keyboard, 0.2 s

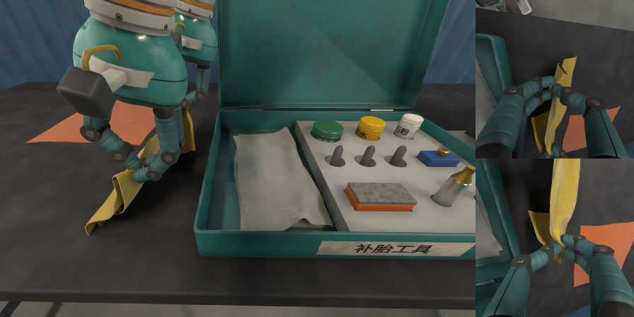R -108 149 353, -28 96 1, -96 -28 1, 0, tips 0 4 141, 12 16 144, -12 19 145. L -121 151 186, -27 96 0, -96 -27 1, 0, tips 0 3 140, 12 -7 144, -12 -7 144. Base. Head -26 37. Camera 235, 0 61 80, 100 0 0

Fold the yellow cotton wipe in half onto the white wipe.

R> d18 f2 L> d19 f2 s1
